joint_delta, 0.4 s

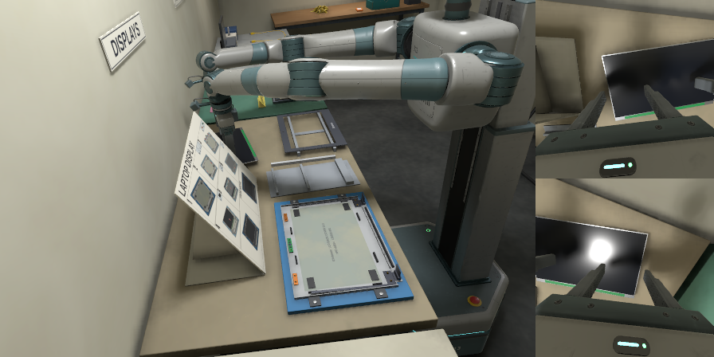R joints 85 26 -77 48 84 -94 9, 793 -294 55, -2 8 -100, 20 -98 -9, 90. L joints 96 -5 -110 46 -68 75 -121, 750 -77 53, 2 -9 -100, 20 -98 9, 90. Torso joints 632. Base. Camera 620 1050 660, 1 -84 -55, -99 6 -11

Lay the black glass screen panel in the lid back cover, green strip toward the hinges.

R483496501499493516501500 L483494496492492488499500 B500500500
